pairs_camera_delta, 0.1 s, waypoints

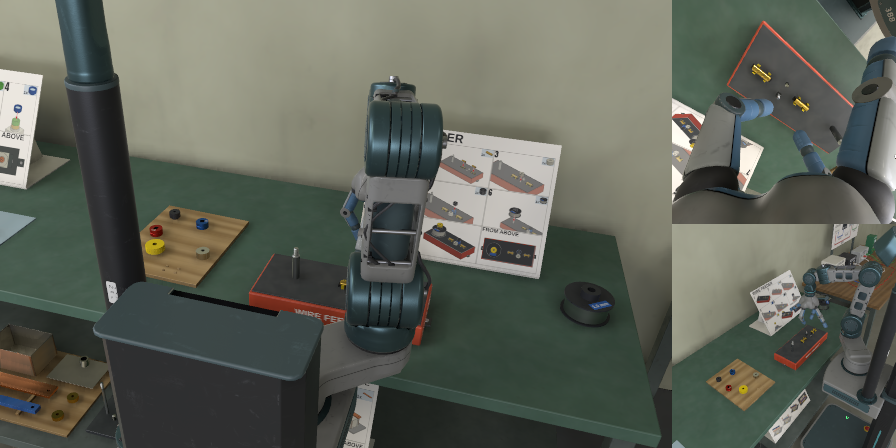R 79 26 1203, -4 85 52, -93 -22 28, 46, tips 0 -33 158, 122 0 140, 0 32 158, -124 0 138. Base. Camera 816, 5 -85 -52

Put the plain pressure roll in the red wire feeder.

position x=-70 y=-28 z=+20 rotation rx=-0.6 ry=+3.6 rz=+2.4 grip=+1 thumb thumb_x=+0 thumb_y=+0 thumb_z=+0 index index_x=+2 index_y=+0 index_z=-2 middle middle_x=+0 middle_y=+0 middle_z=+0 ring ring_x=+0 ring_y=+0 ring_z=+0 | base forward=+0 left=+0 turn_left=+0.0
